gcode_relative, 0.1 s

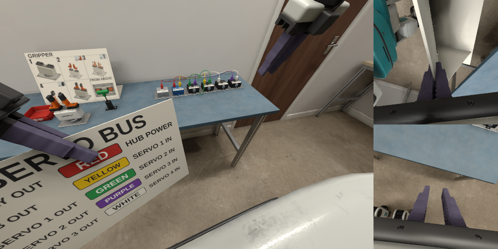R 435 -410 1170, 29 0 -96, 0 -100 0, 28. L 339 114 1110, -11 -52 -85, 94 24 -26, 3. Base. Head -20 46. Camera 146 -28 1333, 65 -24 -72, -34 -94 0

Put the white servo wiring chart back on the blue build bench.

T2 G91 G1 X-1.2 Y-13.6 Z4.0 A-0.1 B0.0 C0.7 S0.4
